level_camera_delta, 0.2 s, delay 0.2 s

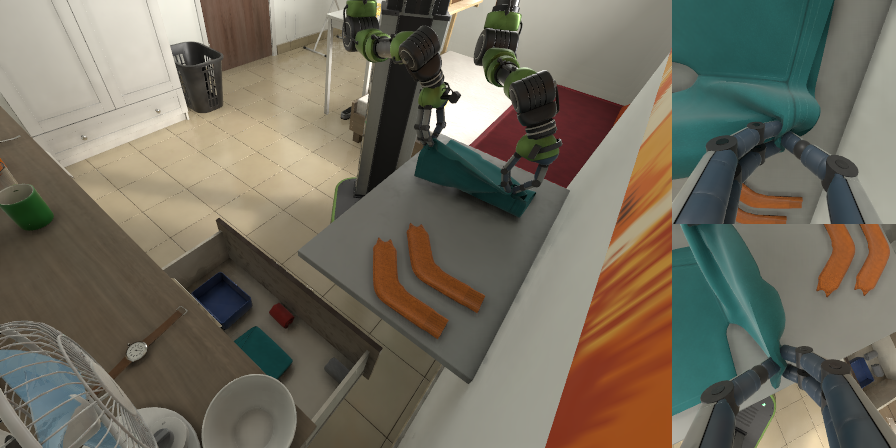R 295 493 799, 6 91 -41, -84 -17 -51, 0, tips 0 -11 144, 12 3 147, -12 3 146. L 502 530 655, -7 99 -11, 76 -1 -65, 0, tips 0 5 144, 12 -10 146, -12 -9 147. Base. Camera 1487, 5 73 68, 100 -7 0

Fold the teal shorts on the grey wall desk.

R524477530493503499500t500519490i500482490m500483491 L519484520497498504500t500480488i500515494m500520491 B500500500
